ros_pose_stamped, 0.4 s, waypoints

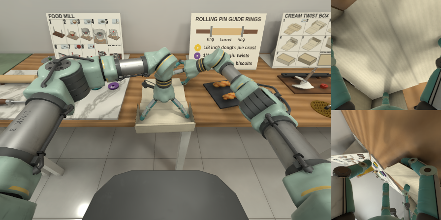R 761 -38 54, 33 79 -52, -90 8 -43, 76, tips 0 -45 146, 43 22 147, -39 23 146. L 561 4 -2, 3 -1 -100, 100 5 3, 142, tips 0 109 127, 96 -55 128, -95 -56 129. Base. Head 0 46. Camera 124 -1 464, 68 0 -73, 0 -100 0
right_pose: {position: {x: 0.7614, y: -0.0384, z: 0.0537}, orientation: {x: -0.659, y: 0.572, z: 0.154, w: 0.463}}
right_gripper: {position: 0.0765}
right_thumb: {thumb_x: 0.0000, thumb_y: -0.0451, thumb_z: 0.1462}
right_index: {index_x: 0.0433, index_y: 0.0217, index_z: 0.1466}
right_middle: {middle_x: -0.0391, middle_y: 0.0226, middle_z: 0.1464}
left_pose: {position: {x: 0.5610, y: 0.0042, z: -0.0016}, orientation: {x: 0.688, y: 0.726, z: 0.009, w: 0.014}}
left_gripper: {position: 0.1421}
left_thumb: {thumb_x: 0.0000, thumb_y: 0.1089, thumb_z: 0.1269}
left_index: {index_x: 0.0963, index_y: -0.0555, index_z: 0.1279}
left_middle: {middle_x: -0.0955, middle_y: -0.0555, middle_z: 0.1285}
base: {forward: 0.0000, left: 0.0000, turn_left: 0.000}
head: {pan: -0.001, tilt: 0.800}

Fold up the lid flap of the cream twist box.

right_pose: {position: {x: 0.7611, y: -0.0360, z: 0.0565}, orientation: {x: -0.659, y: 0.573, z: 0.156, w: 0.461}}
right_gripper: {position: 0.0623}
right_thumb: {thumb_x: 0.0000, thumb_y: -0.0452, thumb_z: 0.1462}
right_index: {index_x: 0.0339, index_y: 0.0224, index_z: 0.1460}
right_middle: {middle_x: -0.0391, middle_y: 0.0227, middle_z: 0.1463}
left_pose: {position: {x: 0.5594, y: 0.0058, z: -0.0160}, orientation: {x: 0.689, y: 0.725, z: -0.003, w: -0.002}}
left_thumb: {thumb_x: 0.0000, thumb_y: 0.1098, thumb_z: 0.1269}
left_index: {index_x: 0.0945, index_y: -0.0547, index_z: 0.1293}
left_middle: {middle_x: -0.0948, middle_y: -0.0549, middle_z: 0.1291}
base: {forward: 0.0000, left: 0.0001, turn_left: 0.000}
head: {pan: -0.002, tilt: 0.799}
